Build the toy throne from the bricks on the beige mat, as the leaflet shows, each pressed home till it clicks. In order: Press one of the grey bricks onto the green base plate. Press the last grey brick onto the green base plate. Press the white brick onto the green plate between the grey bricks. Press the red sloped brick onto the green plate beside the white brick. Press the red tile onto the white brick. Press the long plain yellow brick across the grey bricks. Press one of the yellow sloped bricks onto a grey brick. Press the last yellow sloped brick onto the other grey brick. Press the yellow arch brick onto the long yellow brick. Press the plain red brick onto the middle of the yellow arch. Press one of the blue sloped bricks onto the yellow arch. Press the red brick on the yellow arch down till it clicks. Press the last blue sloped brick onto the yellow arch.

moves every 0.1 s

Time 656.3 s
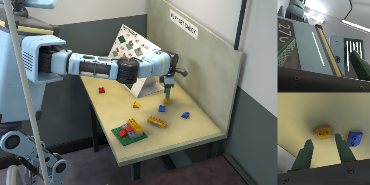C533 R538736609500600500505500400044e487667553 L370686647558443442511435575110e276730633

R501505499500500500510
R502511498500501500500
R502514499
R501515500
R500512500
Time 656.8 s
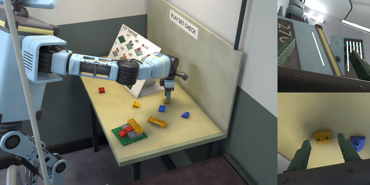C533 R538741609500600500504500400054e486670554 L370686647558443442511435575110e276730633

R500509500
hold
hold
R500500500
hold
R500500500500500500460
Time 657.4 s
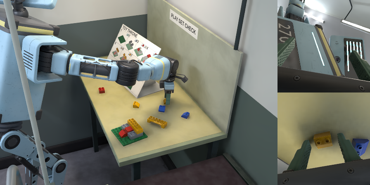C533 R538744609500600500504500400054e486671555 L370686647558443442511435575110e276730633

R500500500500500500460
R500500500500500500460
R500500500500500500462
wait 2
R500499500
R500493500
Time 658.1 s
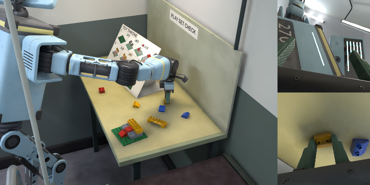C533 R538744609500600500504500400030e486671555 L370686647558443442511435575110e276730633

R500485499
R497477497500499500500
R493473492500498500500
R483474480500495500500
R472479468500492501500
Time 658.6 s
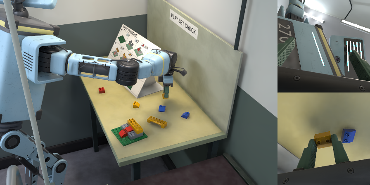C533 R534732605501600500508500400030e487665545 L370686647558443442511435575110e276730633

R467485462500491501500
R465489460500491501500
R465493461500491500500
R464495460500491500500
R464496460500490501500
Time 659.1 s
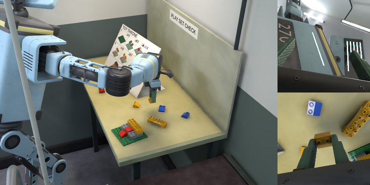C533 R515726583501600500525500403030e478660516 L370686647558443442511435575110e276730633

R465497460500490501500
R465499460499491501500
R465501460499491501500
R465503461500490501500e467489463
R465504462500491500500
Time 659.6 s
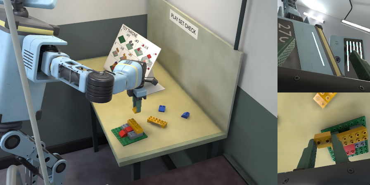C533 R498726564500600499540499408030e462652494 L370686647558443442511435575110e276730633

R472505469500493500500
R480506477500494501500
R488507486500496501500
R493507492
R497505497
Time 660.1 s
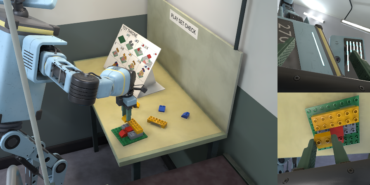C533 R485729550500600500550500414030e451648486 L370686647558443442511435575110e276730633

hold
hold
hold
R500502502
R499504503
R499508502
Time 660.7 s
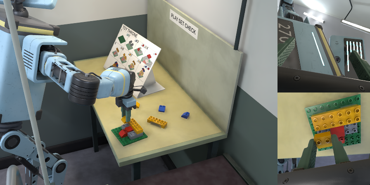C533 R485731551500600500550500413030e452649486 L370686647558443442511435575110e276730633

R500512500
R500512500
R500509500
R501506500
R502504500
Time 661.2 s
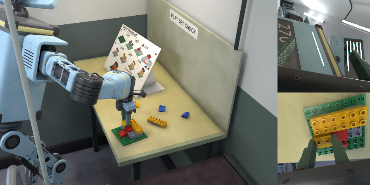C533 R485736551500600500550500413030e454649488 L370686647558443442511435575110e276730633

R501504500
R500504500
hold
hold
R500505500
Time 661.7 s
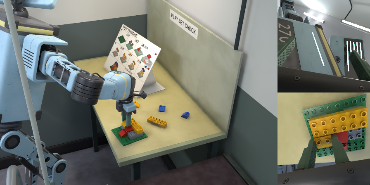C533 R485737551500600500550500413030e455649488 L370686647558443442511435575110e276730633

R500508500
R500509500
R500509500
R500510500
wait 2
R500505500
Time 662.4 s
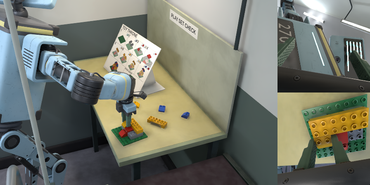C533 R485738551500600500550500413030e455649488 L370686647558443442511435575110e276730633

R500501500
R500500500
hold
hold
R500500500500500500524
hold
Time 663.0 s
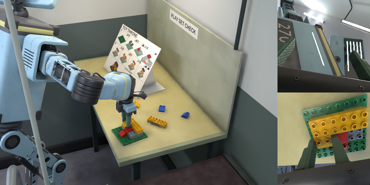C533 R485738551500600500550500413030e455649488 L370686647558443442511435575110e276730633

hold
hold
hold
hold
R500496500
R500489500e495502496
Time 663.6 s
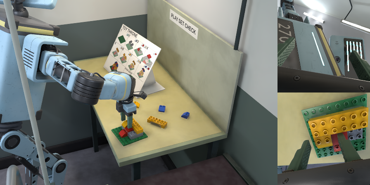C533 R485738551500600500550500413054e455649488 L370686647558443442511435575110e276730633

R500483502500496500500
R501480506500490500500
R503483513500482500500
R504489520500473500500
R505494523500468500500
